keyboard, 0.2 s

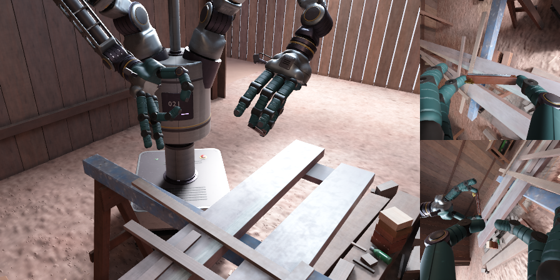R -87 416 1061, 74 30 -60, -53 81 -25, 22, tips 0 -27 208, 37 164 207, 0 24 211, -37 164 207. L 152 431 954, -48 80 -37, 32 55 77, 133, tips 0 86 232, 37 -124 232, 0 -75 234, -37 -125 232. Camera 1393, 0 45 89, 100 0 0

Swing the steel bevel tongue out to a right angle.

R> d36 r8 i7 e1 l3 L> d7 r22 w9 k3 q4 j6 x15
